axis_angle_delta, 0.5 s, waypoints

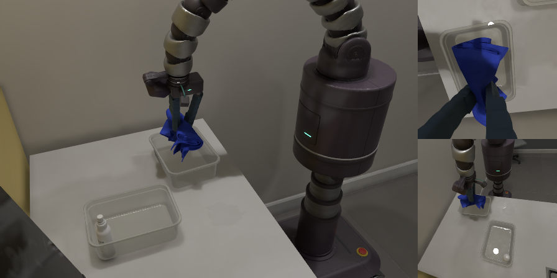R 562 -83 161, 0 -17 -98, 100 5 -1, 18. Camera 836 926 835, -29 -77 -57, -93 36 -2

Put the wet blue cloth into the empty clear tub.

position: 0.0 0.0 -8.0; rotation: -0.09 -0.03 -1.00 0.5; gripper: 0.0
